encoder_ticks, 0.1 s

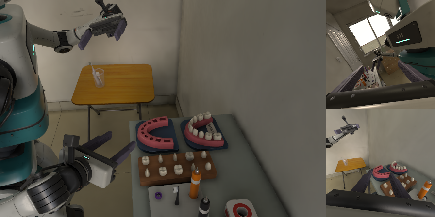R joints -32 18 55 136 -75 80 -47, 321 -293 180, 68 66 -31, 67 -74 -9, 66. L joints 44 38 -27 100 -41 87 -76, 355 65 330, -44 -90 -7, -84 44 -31, 128. Torso joints 345. Base. Camera 223 -821 690, 32 73 -60, 92 -38 2
1682,2249,2678,3598,1194,2962,1512,66,2551,2475,1745,3188,1579,3035,1179,128,345,0,0,2048

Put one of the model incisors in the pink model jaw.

1699,2325,2592,3585,1114,2967,1528,28,2552,2475,1745,3187,1579,3035,1178,128,345,0,0,2048
